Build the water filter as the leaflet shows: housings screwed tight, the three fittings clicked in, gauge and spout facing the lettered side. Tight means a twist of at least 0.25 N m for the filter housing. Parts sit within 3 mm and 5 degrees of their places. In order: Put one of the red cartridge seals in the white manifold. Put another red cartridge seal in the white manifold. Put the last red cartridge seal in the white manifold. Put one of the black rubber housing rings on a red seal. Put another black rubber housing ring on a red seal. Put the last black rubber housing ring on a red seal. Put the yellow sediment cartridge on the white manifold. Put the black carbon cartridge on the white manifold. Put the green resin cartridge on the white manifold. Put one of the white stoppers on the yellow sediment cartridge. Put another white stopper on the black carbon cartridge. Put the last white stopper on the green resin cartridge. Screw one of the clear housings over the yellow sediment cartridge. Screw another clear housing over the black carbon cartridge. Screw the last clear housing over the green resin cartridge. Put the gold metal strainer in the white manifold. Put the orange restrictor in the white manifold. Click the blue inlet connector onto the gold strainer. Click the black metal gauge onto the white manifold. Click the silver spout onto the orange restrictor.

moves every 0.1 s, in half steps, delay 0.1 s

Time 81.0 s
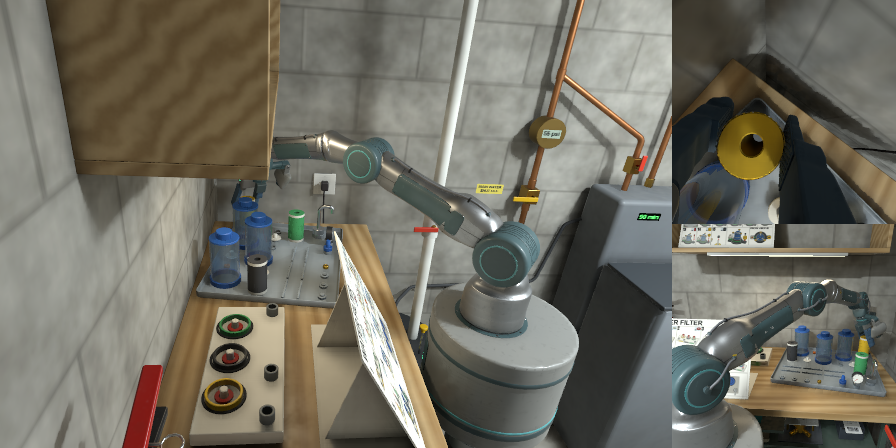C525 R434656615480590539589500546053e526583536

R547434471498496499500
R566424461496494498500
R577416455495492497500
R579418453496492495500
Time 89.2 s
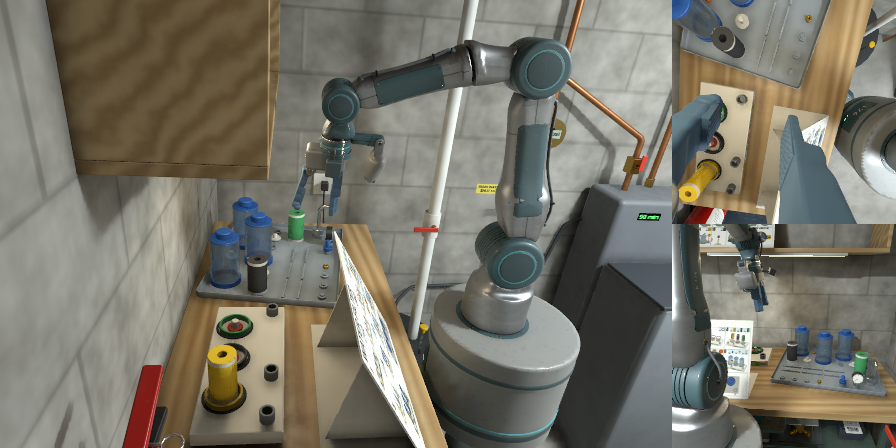C525 R500604497499599510600502493063e590518484

R461526607486546502500
R460540579491540504500
R473548545495526504500
R487538517499512503500
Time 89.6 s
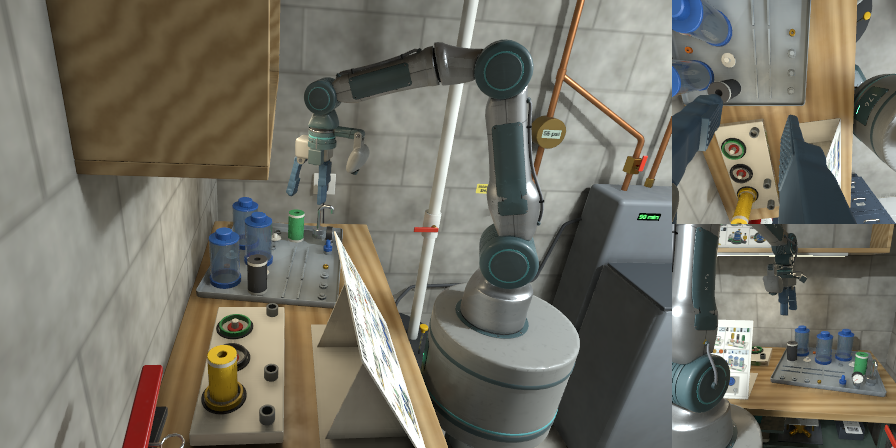C525 R492611517501600500593499464063e578520491

R497518503
hold
hold
hold
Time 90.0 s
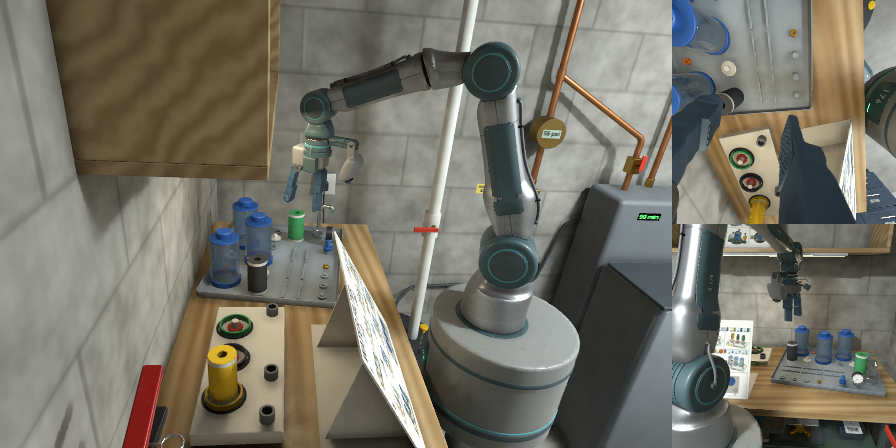C525 R491615518500600500592500461063e577521491

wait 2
R502498499
R501500497
hold
R502498499
hold
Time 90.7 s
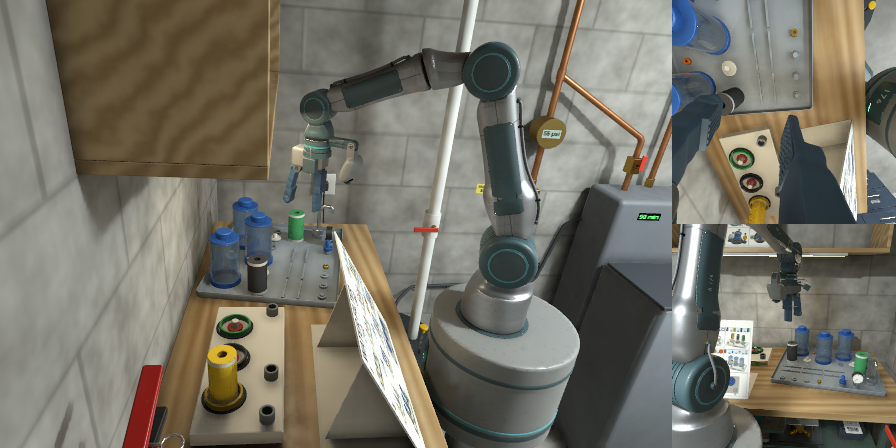C525 R491615517500600500592500461063e577521491

hold
R502504499e494508502
R502518499e494522502
R502532499e496536502
R503542501e496544502
R503550501e494546502
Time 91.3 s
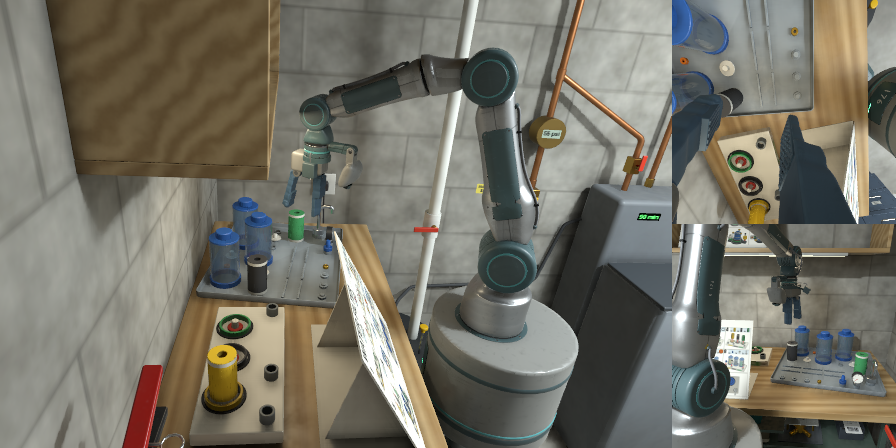C525 R491620517500600500592500461063e577527491

R502550499e494544502
R502542499e494542502
R502536499e496540502
R502536499e496540502
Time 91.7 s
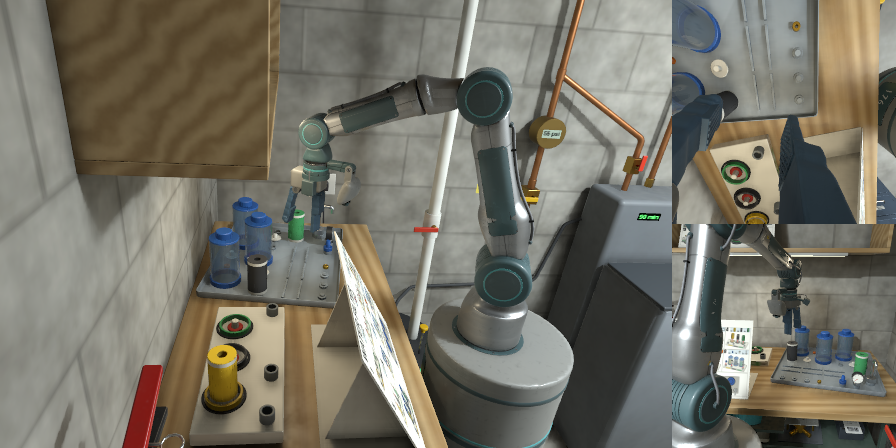C525 R491631517500600500592500461063e576537491

R502536499e496540502
R502536499e496540502
R502534499e498540501
R502536499e496542502
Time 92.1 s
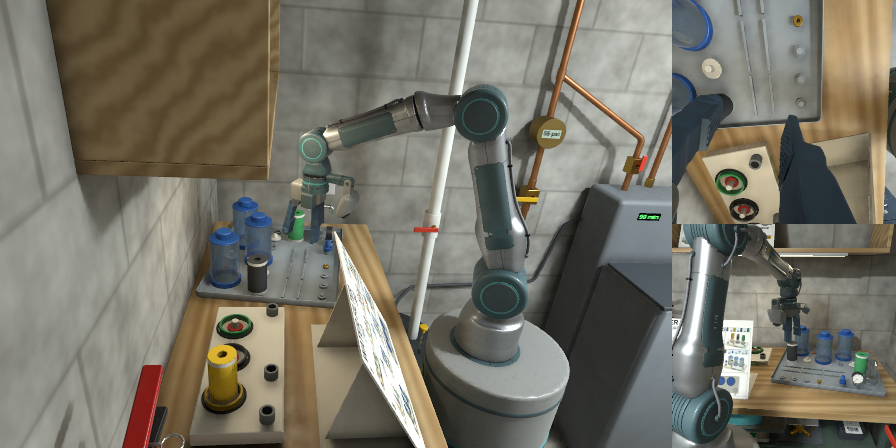C525 R491640517500600500592500461063e576545491

R503538501e496542502
R503534501e498542501
R504524498e500540500
R504510498e500524500
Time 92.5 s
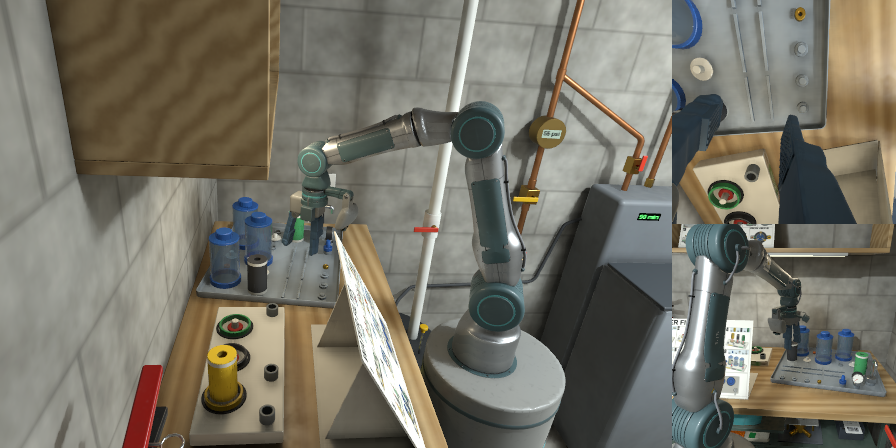C525 R491648518500600500592500461063e577554491

R502502499
hold
R502500499
hold
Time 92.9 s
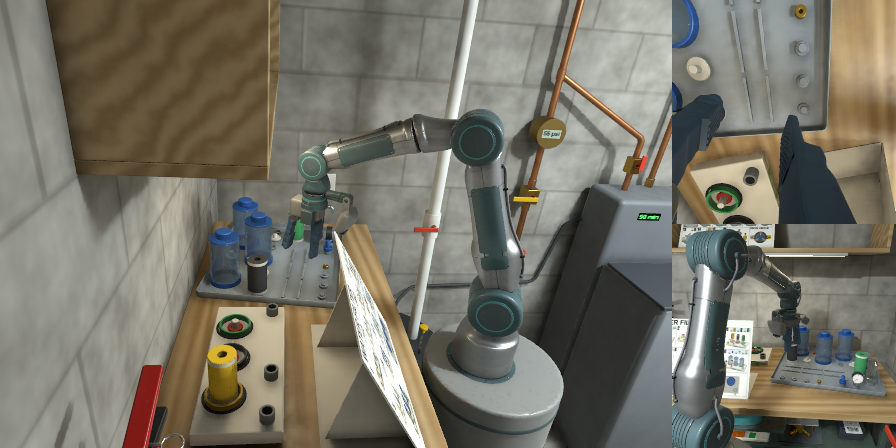C525 R491649517500600500592500461063e577555491

hold
R496486500
R486468497
R456468494
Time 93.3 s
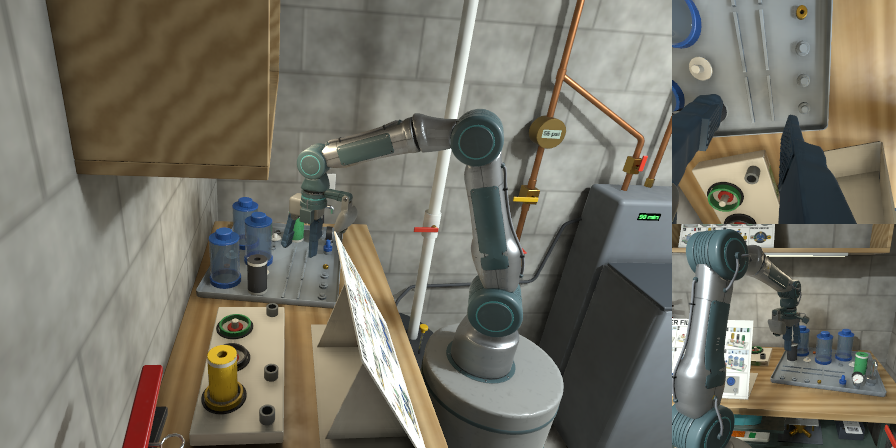C525 R489645517500600500592500461063e576555491

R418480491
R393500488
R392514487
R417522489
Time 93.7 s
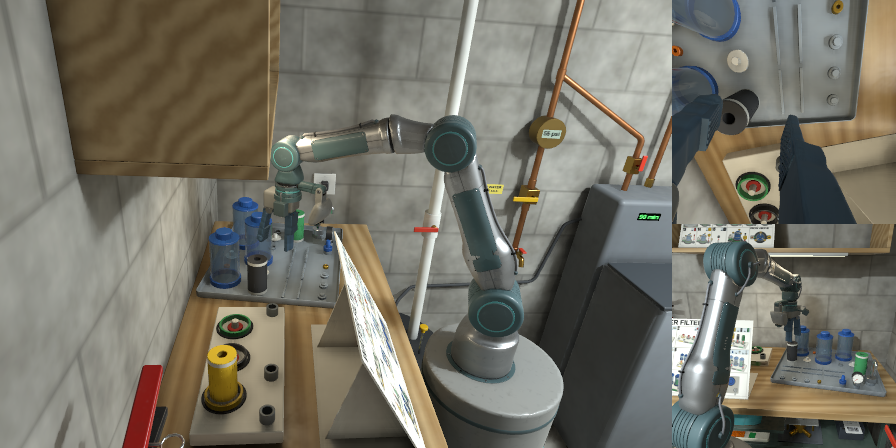C525 R469644515501600500592499461063e559562493

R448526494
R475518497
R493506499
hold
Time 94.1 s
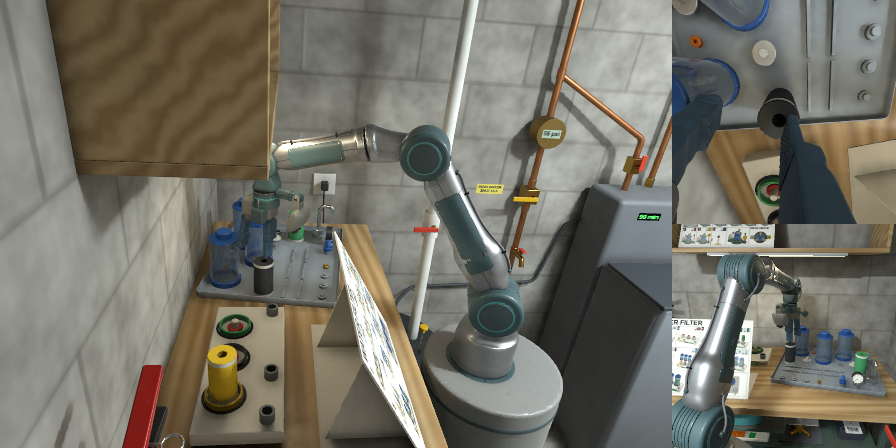C525 R461649514501600500592499461063e552566494

hold
R517490493
R530484488
R539492484
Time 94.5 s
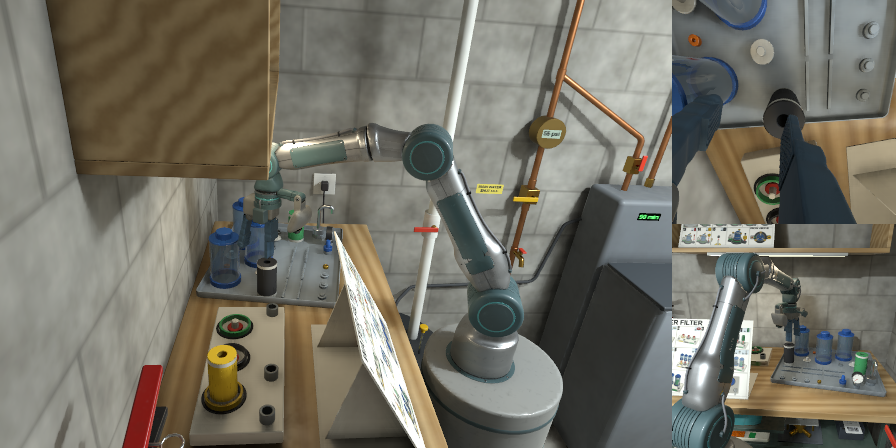C525 R464647513500600500592500461063e555564493

R537506485
R522508491
hold
R503498501
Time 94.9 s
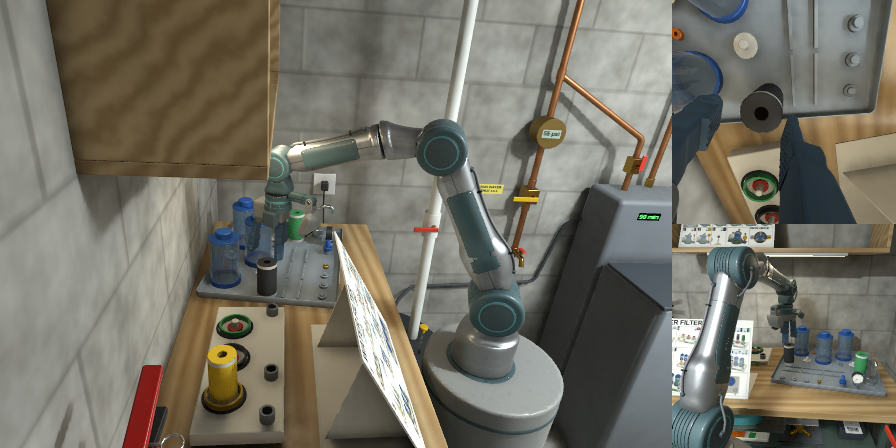C525 R469648511500600500592500461063e559562492

hold
R504500500
R503518501
R501540502
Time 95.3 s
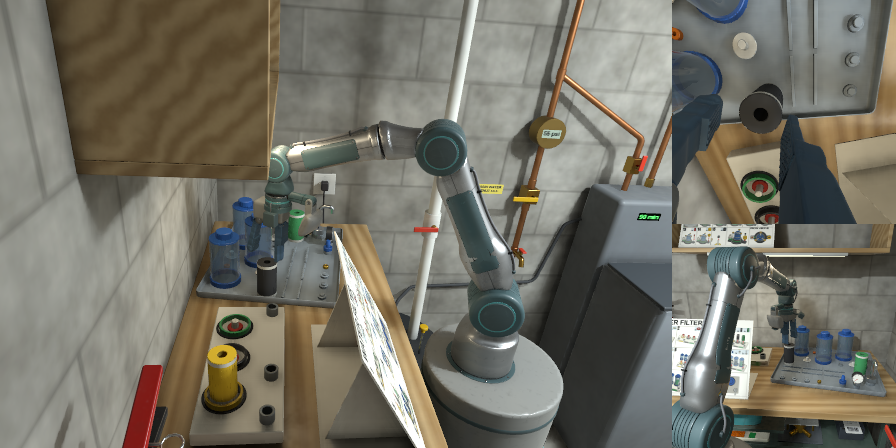C525 R469650511500600500592500461063e559562492

R501554502
R501556502
R503546501
R500528500
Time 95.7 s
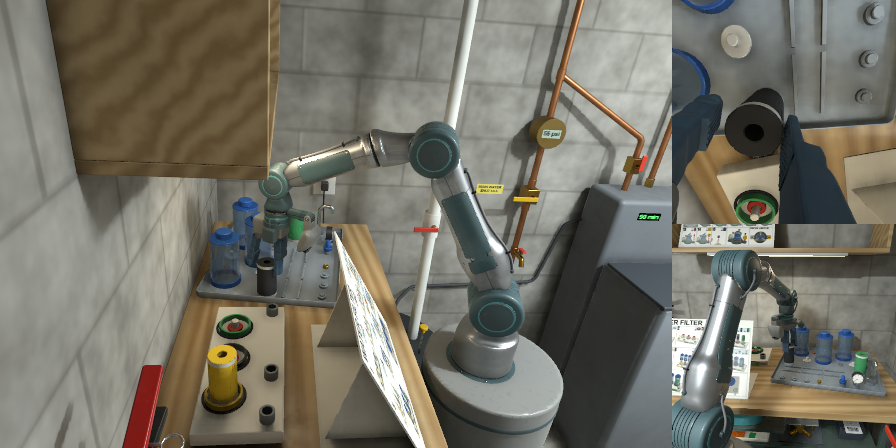C525 R469662511500600500592500461063e555564493

R500512500
R502502499
hold
R503496501500500500482
hold
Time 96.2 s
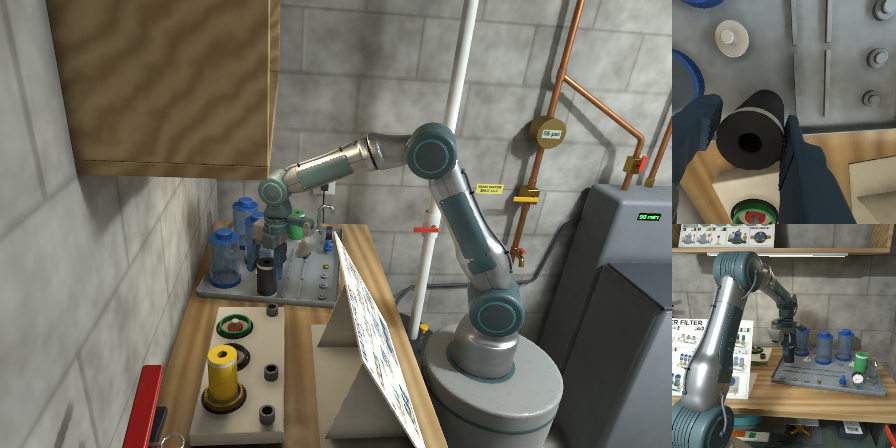C525 R468664511500600500592500461063e555564493

hold
R502498499
hold
hold
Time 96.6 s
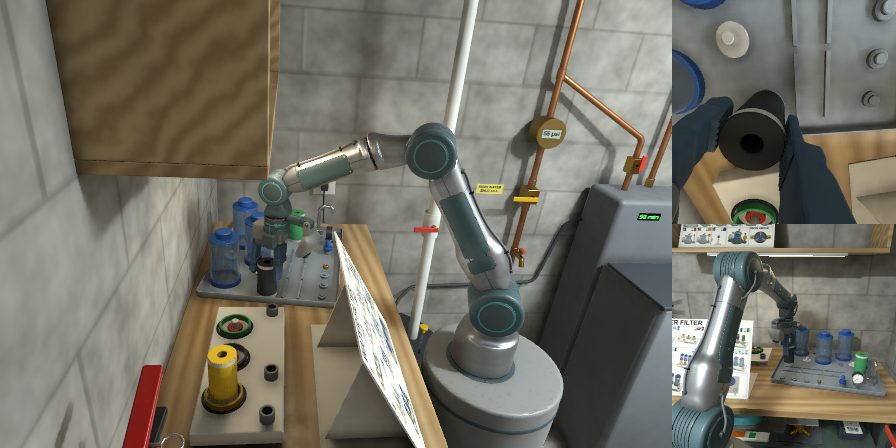C525 R468664511500600500592500461054e554564493

hold
R502490499
R502482499
R503474501
R503472501
